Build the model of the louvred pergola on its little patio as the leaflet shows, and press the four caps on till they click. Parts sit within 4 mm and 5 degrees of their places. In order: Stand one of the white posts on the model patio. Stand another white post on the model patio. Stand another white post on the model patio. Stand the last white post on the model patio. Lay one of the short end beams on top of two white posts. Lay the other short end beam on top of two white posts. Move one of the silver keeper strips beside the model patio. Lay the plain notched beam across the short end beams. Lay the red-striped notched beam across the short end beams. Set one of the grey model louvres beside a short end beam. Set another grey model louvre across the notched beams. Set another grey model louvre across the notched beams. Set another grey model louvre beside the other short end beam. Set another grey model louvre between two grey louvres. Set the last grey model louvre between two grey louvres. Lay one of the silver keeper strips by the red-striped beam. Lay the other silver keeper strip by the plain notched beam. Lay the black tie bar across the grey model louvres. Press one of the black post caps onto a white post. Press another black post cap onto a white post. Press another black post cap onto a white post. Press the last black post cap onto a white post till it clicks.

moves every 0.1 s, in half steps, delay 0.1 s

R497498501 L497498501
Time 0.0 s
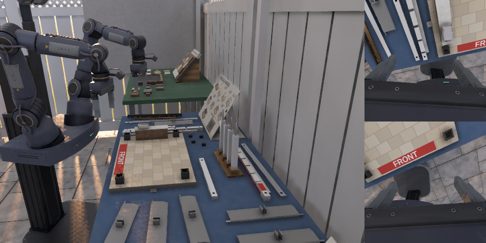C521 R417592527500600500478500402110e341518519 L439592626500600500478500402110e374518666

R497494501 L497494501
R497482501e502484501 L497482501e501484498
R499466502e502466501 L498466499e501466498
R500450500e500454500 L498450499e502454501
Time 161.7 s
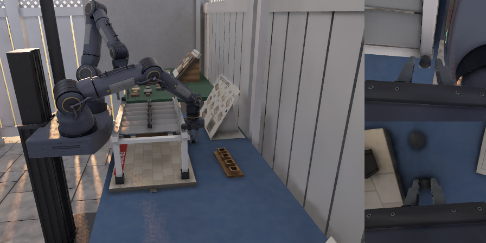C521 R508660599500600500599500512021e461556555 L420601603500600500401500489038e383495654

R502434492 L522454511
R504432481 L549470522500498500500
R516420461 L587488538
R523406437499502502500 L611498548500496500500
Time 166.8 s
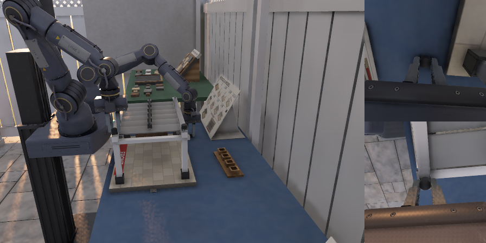C521 R432601499501600499599500511021e370495499 L504660618501600500401501489020e451551648

R496494500
hold
R497492501
hold
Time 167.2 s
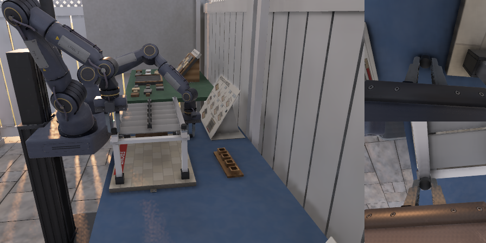C521 R432601499500600500599500511021e369495499 L505660618500600500401500488020e451551648

hold
hold
R497498501500500500517
hold
hold
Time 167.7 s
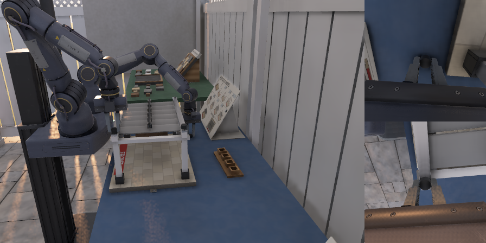C521 R432601499500600500599500511021e369495499 L505660618501600500401501488020e451551648

hold
hold
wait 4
R499500502
hold
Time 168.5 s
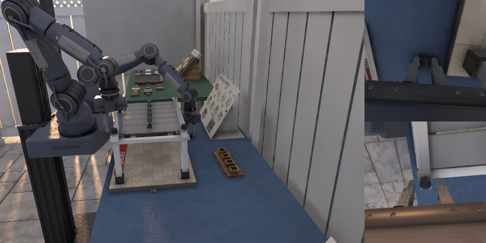C521 R432601499500600500599500511038e369495499 L505660618501600500401501489020e451551648

hold
hold
R497470501 L499476502
R497446501 L499452502
R497456501 L504436500
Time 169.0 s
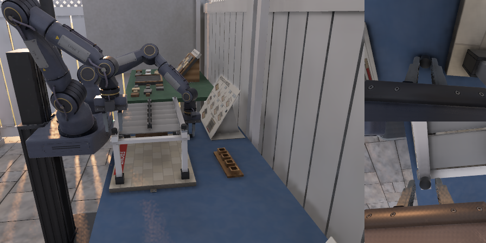C521 R432599499500600500599500511038e367496499 L505659618500600500401500488020e451550648

R497484501 L513432501499498502500
L534416502499496502500
L549398499500494500500
L549382496500494500500
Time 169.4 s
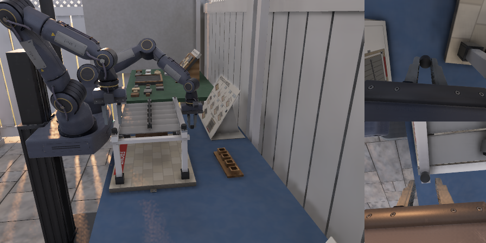C521 R432593499500600500599500511038e363496499 L508644619500600500401500487020e449543648

L535372495500494500500
L501372491
L464380486e458432508
L430392481e442420519
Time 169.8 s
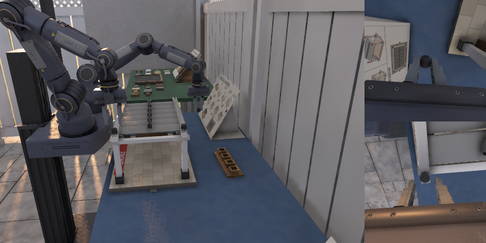C521 R432594499500600500599500511038e363496499 L515619617500600500401500483020e445535645

L409402481500502500500
R497498501 L398416479500504500500
L398430479499506502500
L412448483501506503500
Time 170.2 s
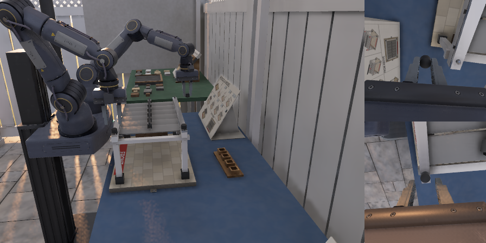C521 R432593499500600500599500511038e363496499 L499599613501600500401501485020e432518649

L435472487501506503500
L465506493
L485530498
L497528501
